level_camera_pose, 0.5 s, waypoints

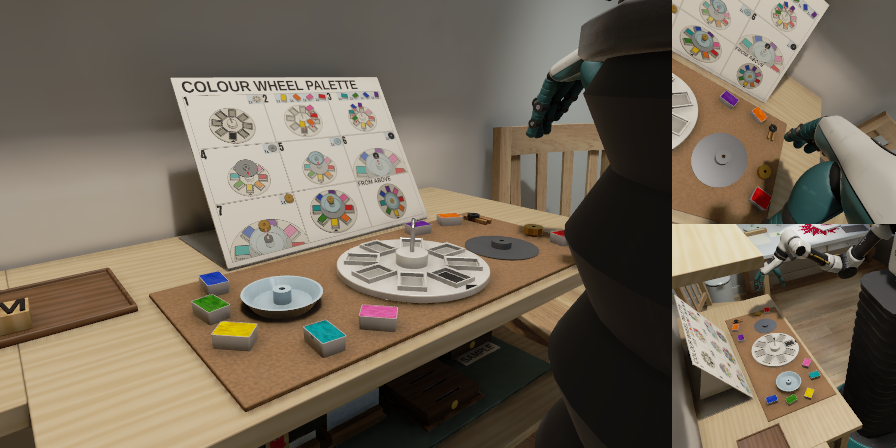R 327 70 667, 0 100 0, -47 0 88, 96, tips 15 -12 123, 21 106 124, 4 106 125, -13 107 122, -28 104 102. Base. Camera 256, 0 29 96, 100 1 0
R582518417500600500453500588096t500500500i500500500m500500500r500500500l500500500 B500500500

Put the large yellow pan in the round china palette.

R582517417500600500453500588096 B497501520
